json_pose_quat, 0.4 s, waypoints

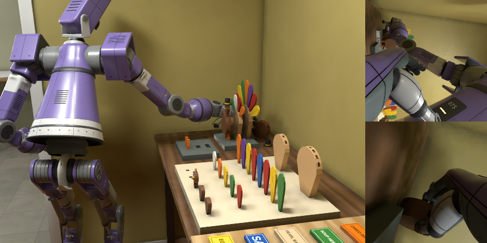R 358 -780 54, -59 -73 -35, 78 -63 1, 29, tips 16 23 124, 23 67 126, 7 68 126, -10 42 57. L 104 34 178, -57 -44 70, -57 82 4, 96, tips 15 12 123, 21 -106 124, 4 -106 125, -13 -107 122. Base. Camera -1471 -565 583, 96 8 -27, 8 -100 -3
{"right": {"position": [0.358, -0.780, 0.054], "rotation": [0.249, 0.744, 0.350, -0.511], "gripper": 0.029, "thumb": [0.016, 0.023, 0.124], "index": [0.023, 0.067, 0.126], "middle": [0.007, 0.068, 0.126], "ring": [-0.010, 0.042, 0.057]}, "left": {"position": [0.104, 0.034, 0.178], "rotation": [0.881, 0.136, -0.365, 0.269], "gripper": 0.096, "thumb": [0.015, 0.012, 0.123], "index": [0.021, -0.106, 0.124], "middle": [0.004, -0.106, 0.125], "ring": [-0.013, -0.107, 0.122]}, "base": [0.000, 0.000, 0.000]}

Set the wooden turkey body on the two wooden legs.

{"right": {"position": [0.392, -0.762, 0.070], "rotation": [0.287, 0.715, 0.390, -0.504], "gripper": 0.014, "thumb": [0.017, 0.049, 0.117], "index": [0.022, 0.053, 0.122], "middle": [0.005, 0.053, 0.120], "ring": [-0.010, 0.042, 0.056]}}
